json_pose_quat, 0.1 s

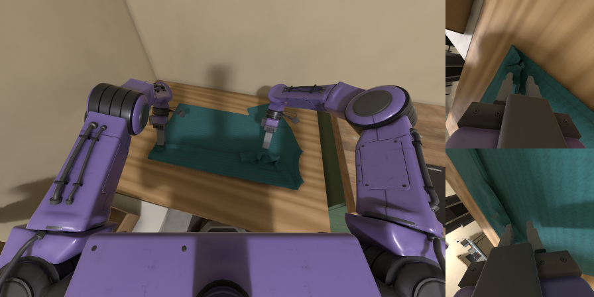R 496 -198 42, -57 14 -81, 74 -34 -58, 30. L 516 286 39, -57 14 -81, 82 19 -54, 30. Base. Head 0 58. Camera 119 0 607, 53 0 -85, 0 -100 0
{"right": {"position": [0.496, -0.198, 0.042], "rotation": [0.230, -0.791, -0.526, 0.210], "gripper": 0.030}, "left": {"position": [0.516, 0.286, 0.039], "rotation": [0.275, -0.620, -0.722, 0.136], "gripper": 0.030}, "base": [0.000, 0.000, 0.000], "head": [0.001, 1.011]}

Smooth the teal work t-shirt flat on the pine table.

{"right": {"position": [0.516, -0.203, 0.048], "rotation": [0.198, -0.799, -0.537, 0.181]}, "left": {"position": [0.531, 0.283, 0.044], "rotation": [0.237, -0.632, -0.728, 0.120]}}
